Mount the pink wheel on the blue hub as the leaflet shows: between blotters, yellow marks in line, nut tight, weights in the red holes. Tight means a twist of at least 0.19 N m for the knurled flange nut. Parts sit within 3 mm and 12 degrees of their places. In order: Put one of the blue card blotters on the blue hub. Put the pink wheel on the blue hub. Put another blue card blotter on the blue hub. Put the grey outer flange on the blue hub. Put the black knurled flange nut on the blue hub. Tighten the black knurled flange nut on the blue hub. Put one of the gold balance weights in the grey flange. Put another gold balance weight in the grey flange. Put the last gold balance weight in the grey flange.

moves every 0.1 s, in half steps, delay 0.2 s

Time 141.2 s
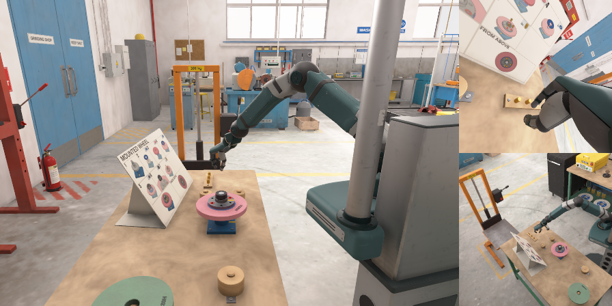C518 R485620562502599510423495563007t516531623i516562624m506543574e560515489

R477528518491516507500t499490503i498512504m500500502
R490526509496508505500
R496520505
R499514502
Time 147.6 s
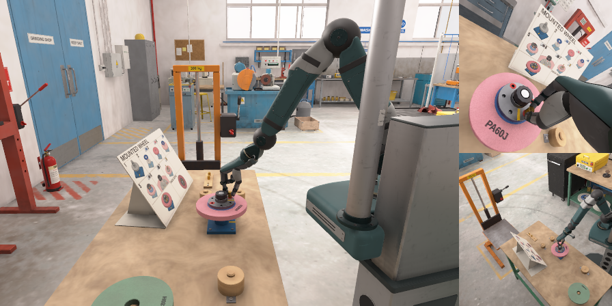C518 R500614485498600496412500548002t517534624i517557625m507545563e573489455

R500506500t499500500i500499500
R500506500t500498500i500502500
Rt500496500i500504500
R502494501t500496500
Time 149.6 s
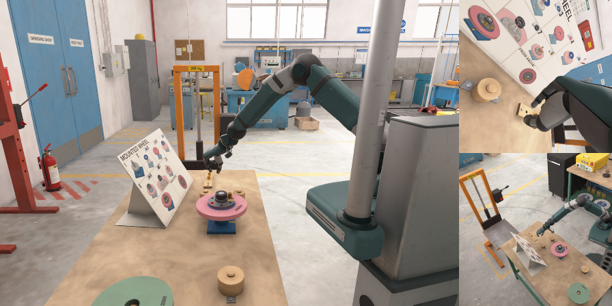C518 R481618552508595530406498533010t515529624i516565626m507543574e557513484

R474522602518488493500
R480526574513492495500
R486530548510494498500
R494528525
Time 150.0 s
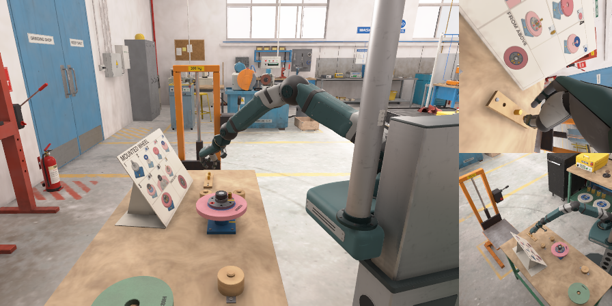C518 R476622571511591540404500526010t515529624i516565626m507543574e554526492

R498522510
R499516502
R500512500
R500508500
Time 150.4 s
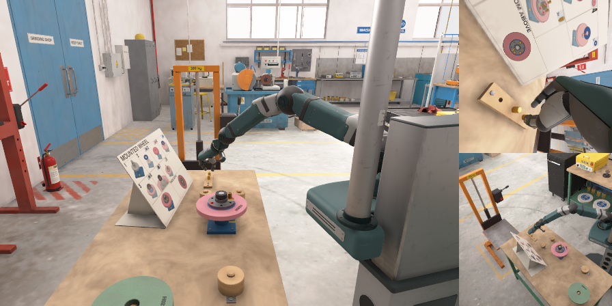C518 R475628576511589543403500525010t515529624i516565626m507543574e552535495

hold
R500502500
hold
hold
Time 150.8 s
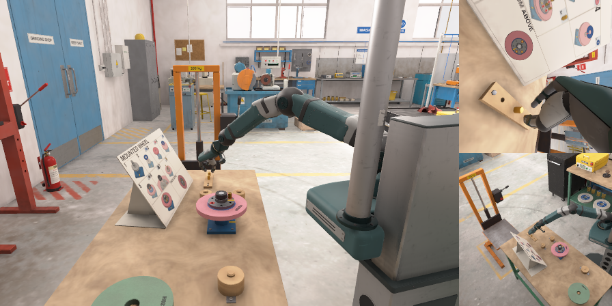C518 R475629576511589544403500525010t515529624i516565626m507543574e552536496

hold
R500514500
R500530500501498498500
R500534500
R500526500
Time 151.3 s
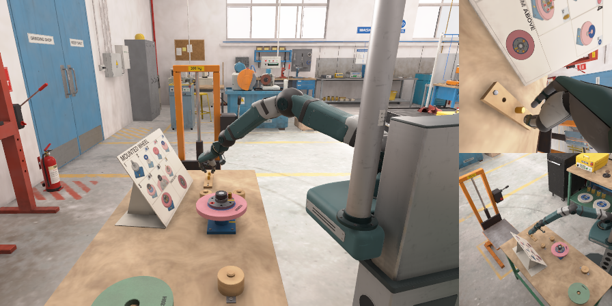C518 R475631576511589543403500525010t515529624i516565626m507543574e551536496

R501518498
R501512498
hold
R500502500
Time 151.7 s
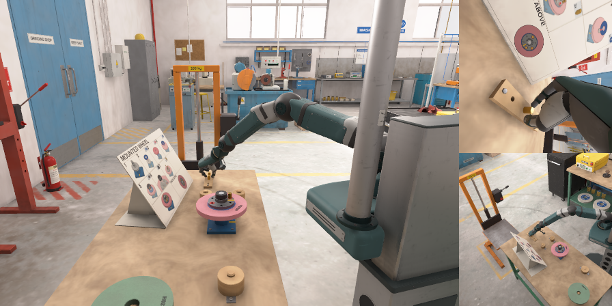C518 R475636576511589544403500524010t515529624i516565626m507543574e550540497

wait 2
Rt500505500i500494500
hold
Ri501494500
Rt500504500i501494500
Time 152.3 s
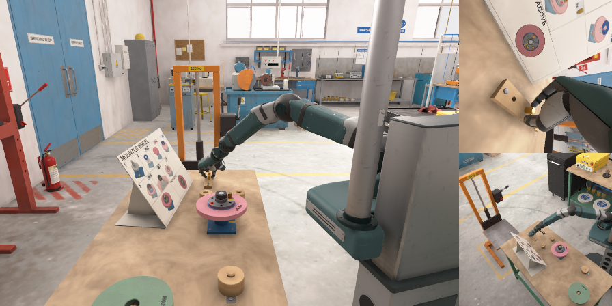C518 R475637576511589544403500524009t515530624i515564626m507543574e550541497

Rt500502500i501496499
Rt500508497i501491496m500500498
Rt501514495i502485494m500500497
Rt501515494i502485494m500500497
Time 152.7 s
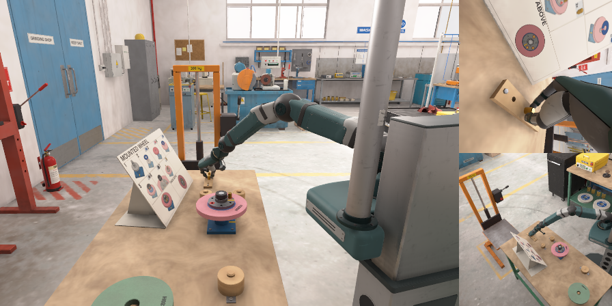C518 R474637576511589544403500524003t515533625i516559626m507543574e550541497

R500496500t502515495m500500497
R501476498m500500497
R502454494m500500497
R507442468500498500500m500500497
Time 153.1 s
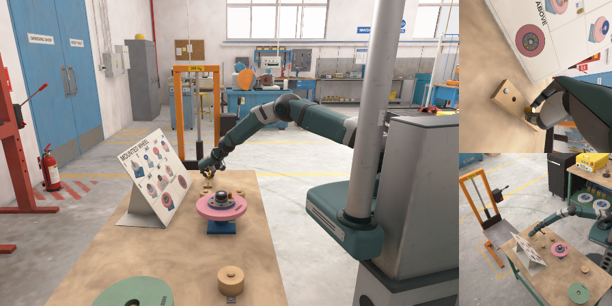C518 R475636576511589544403500524001t515535624i516557625m507543570e551540496

R514440436500494500500
R519448404500492500500m500500497
R525458385498490499500
R526466376498488499500m500500497
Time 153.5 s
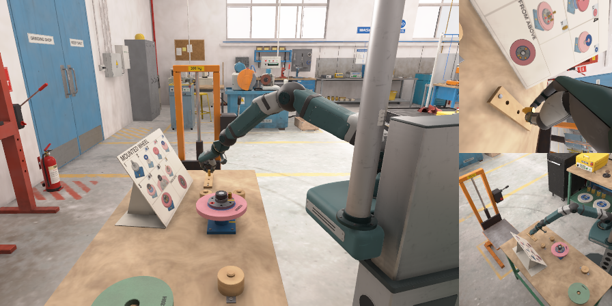C518 R476625567510589545402500521001t515535624i516557625m507544567e553523490

R527468375498486499500
R527468375498486499500
R525466374498484499500m500501499
R526466372498484499500
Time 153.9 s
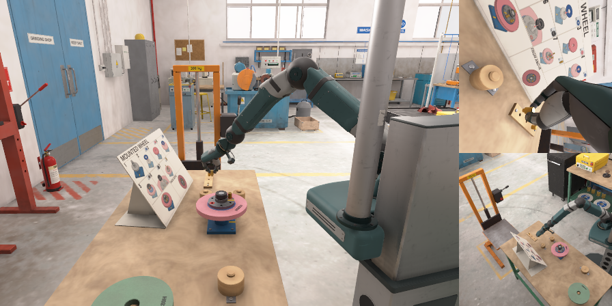C518 R482618542505589545401500512001t515535624i516557625m507544564e559506477

R526466372498482499500
R526466372498482499500
R525468374498480499500
R523470379498480499500
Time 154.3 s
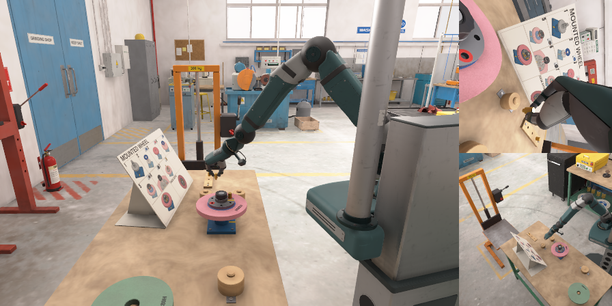C518 R487611519501589546400500502001t515535624i516557625m507545563e564497467

R520476391498482499500
R515496417498486499500
R510516446498490499500
R504526469
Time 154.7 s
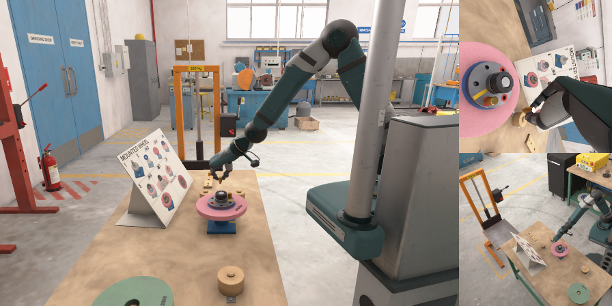C518 R492605495495589545401500489001t515535624i516557625m507545563e573488455

R500524485
R498516495
R499512497
hold
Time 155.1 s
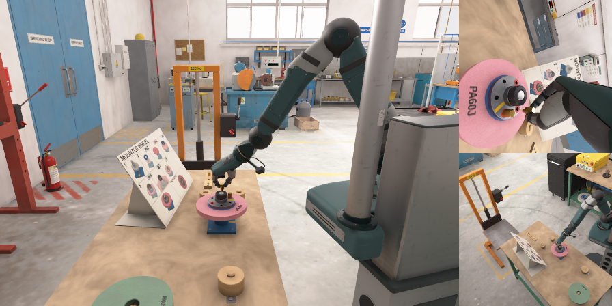C518 R493609488493589545401500484001t515535624i516557625m507545563e572489453

R501504498
R500502500
hold
hold
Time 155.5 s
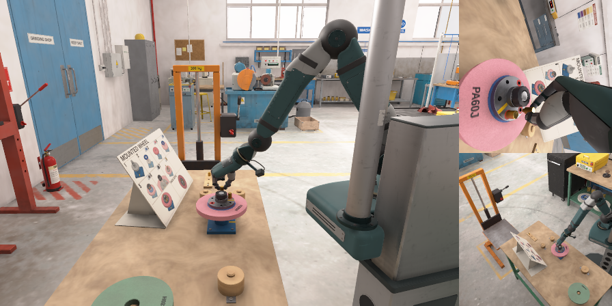C518 R493611488493589544401500484001t515535624i516557625m507545563e571489454

hold
R500506500
R500512500
R498514499
R500512500
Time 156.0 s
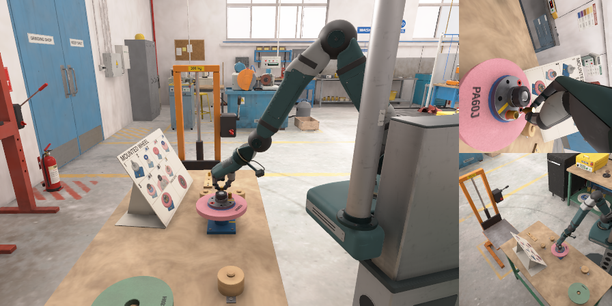C518 R493611488493589544401500484001t515535624i516557625m507545563e570490454

R500506500
hold
hold
R500500500
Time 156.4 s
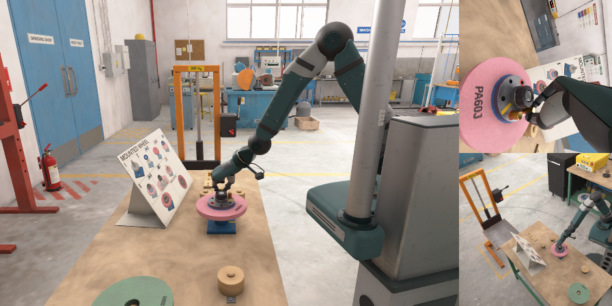C518 R493613488493589544401500484001t515535624i516557625m507545563e569491455

R497498501
R497502501
R498506499
hold
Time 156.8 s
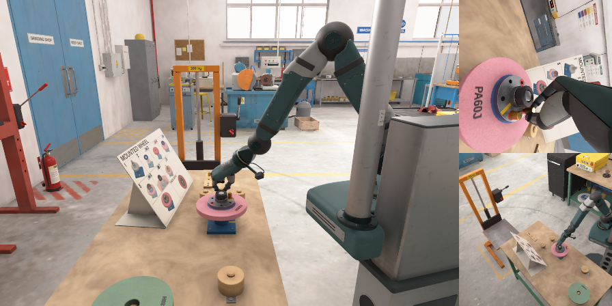C518 R493613488493589544401500484001t515535624i516557625m507545563e569491455

R500502500
Rt503515495
hold
Rt503511497i502489497
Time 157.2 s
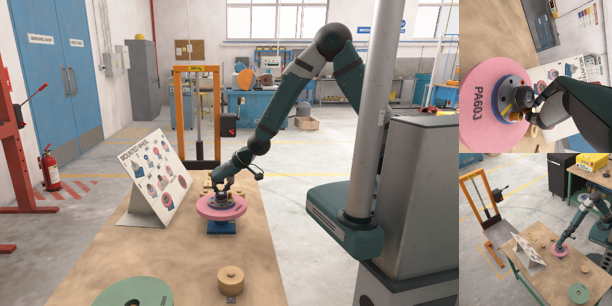C518 R492614488493589544401500484001t515535624i516557625m507545563e568491455

R500502500t501504499i501496499
R500506500t500499500i500501500
Rt499497500i499503500
Rt499496500i499504500
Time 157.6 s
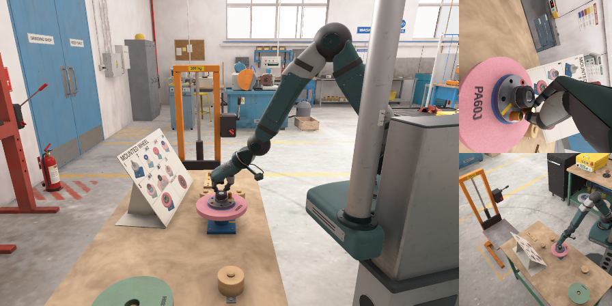C518 R492614488493589544401500484002t516534624i516558626m507545563e568491455

R502496501
R500488500i500503500m500500502
R499470502i500503500m500500504
R499456508498504499500t500499500m500499504
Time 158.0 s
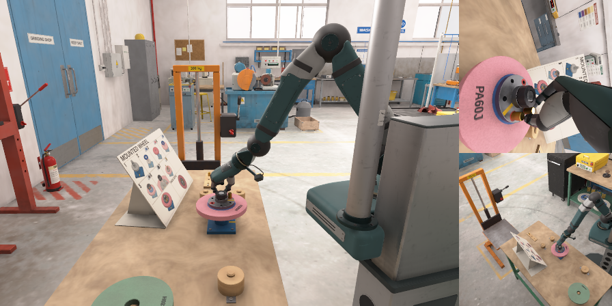C518 R492615488493589544401500484008t515530624i515562626m507545563e568491455

R495464542490518502500m499499507
R490486580482536506500
R485506611476548510500m499500505
R484516626475554513500
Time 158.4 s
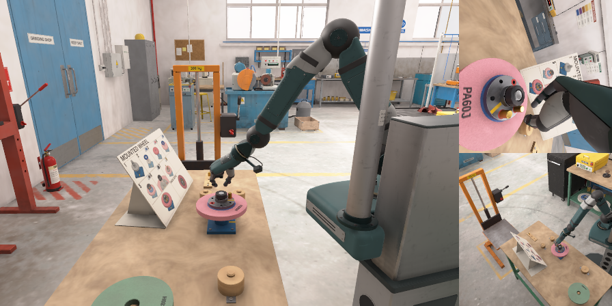C518 R492608493496591541400498493010t515529624i515565626m507543569e571490456

R486518631474554515500m500500502
R487520633474554515500m500500502
R488520636476552516500
R489520634478552517500
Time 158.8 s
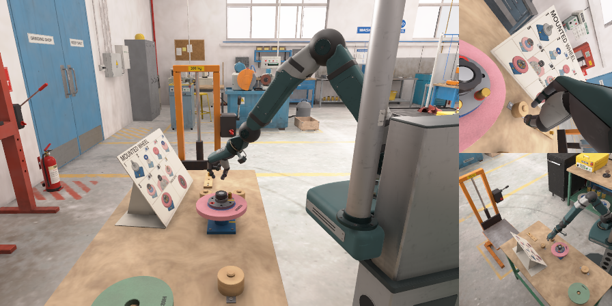C518 R488610514500597526404493527010t515529624i515565626m506543573e567495465

R489520632477550518500
R489520632479550519500
R489522632479548519500
R491522633479548519500
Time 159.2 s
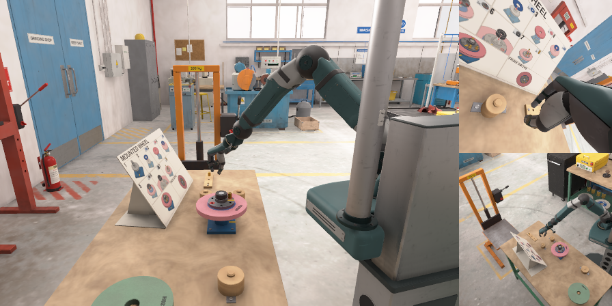C518 R484615544494600507424491565010t515529624i515565626m506543574e561509482

R492522631481546520500
R491520629482544521500
R493520614485540520500
R494520597486534518500
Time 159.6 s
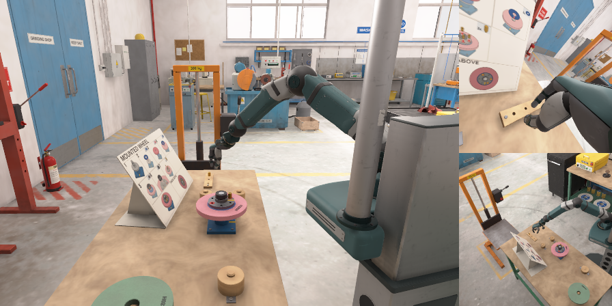C518 R482619567483599496448495585010t515529624i515565626m506543574e559520492

R496524570490524513500
R498528545496514509500
R500526522500508504500
R501522509
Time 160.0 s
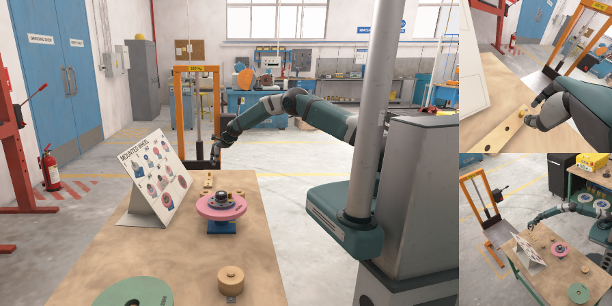C518 R479624587470595491472500596010t515529624i515565626m506543574e557541503

R501514503
R502512501500500500500
R502508501
hold
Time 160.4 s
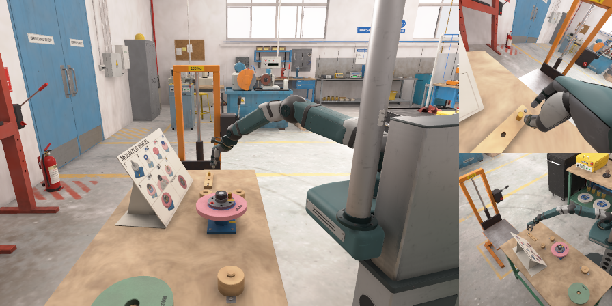C518 R479628589469595492474500596010t515529624i515565626m506543574e557544503

hold
R500500500
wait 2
R489512495
R477526492499498502500
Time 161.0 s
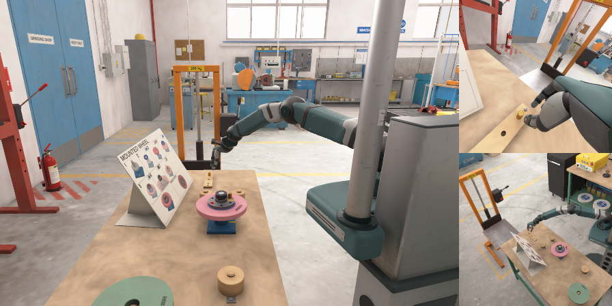C518 R479629589469595491474500596010t515529624i515565626m506543574e557544504

R477534492
R487534495500498500500
R495524496
R498514499
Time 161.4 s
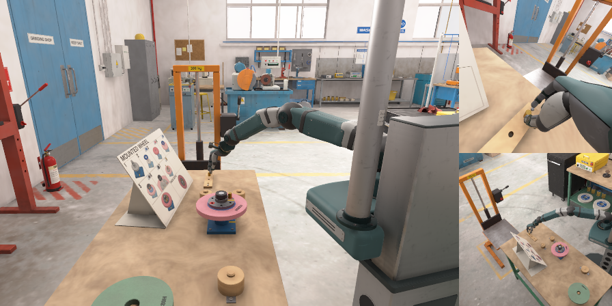C518 R475635588469594491473500596010t515529624i515565626m506543574e555551504

R500508500
hold
hold
Rt500504501i500494500
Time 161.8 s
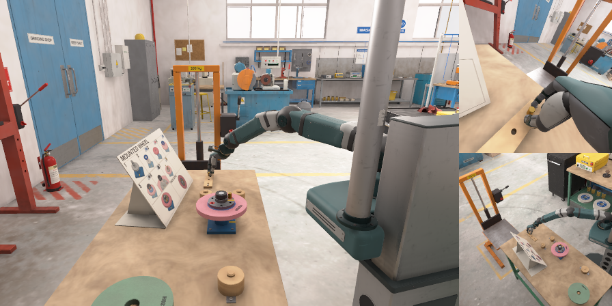C518 R475637588469594491472500596010t515529624i515565626m506543574e554552504

hold
Rt500505500i500493500
Rt500506500i501493500
Rt500503499i500498499
Rt500507498i501493497m500500499
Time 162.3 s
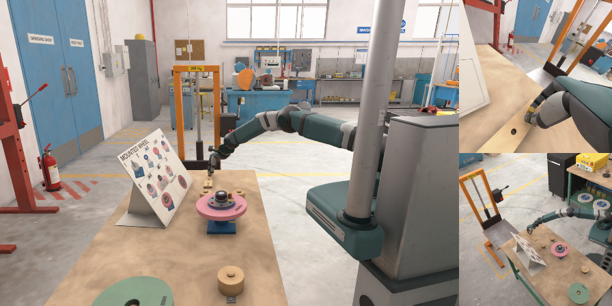C518 R475637588469594491472500596004t515533625i515559626m506543574e554552504

Rt501513496i502487495m500500497
Rt502517494i503483494
R500496500i503484494m500500497
R500476500t502517494i503484494m500500497
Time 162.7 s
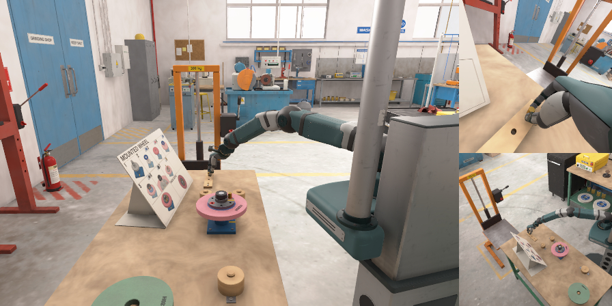C518 R475637588469594491472500596002t515534625i516558626m506544573e554552504

R501454494m500500497
R504438471500498500500m500500497
R505434441500494500500
R508440410500492500500m500500497
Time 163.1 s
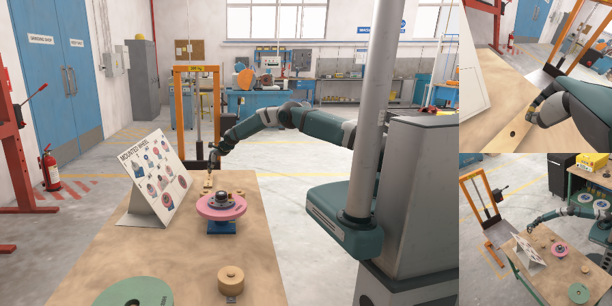C518 R475631587468594491472500596001t515535624i517558626m506544569e555548503

R510450389500490500500
R510458378498488499500t503516495m500500497
R509460376498488499500
R508464373498486499500m500501497
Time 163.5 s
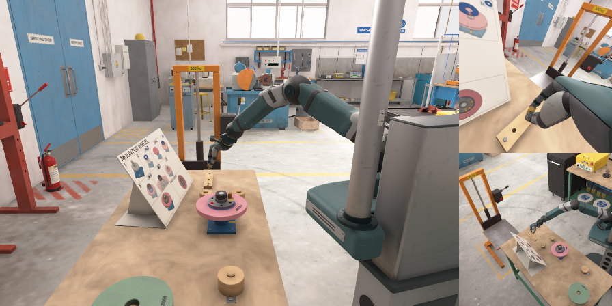C518 R477619568468594490467499594001t515535624i517558626m506544566e557526495

R509470371499484497500
R509472371499484497500
R507474371498484499500
R505474370498484499500
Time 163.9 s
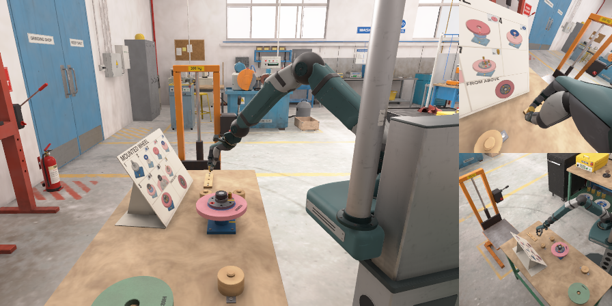C518 R480612539470594486456499590002t515535624i517558626m506545563e562505479

R506474368498482499500
R506476368498480499500
R506480368498480499500
R507484366499478497500
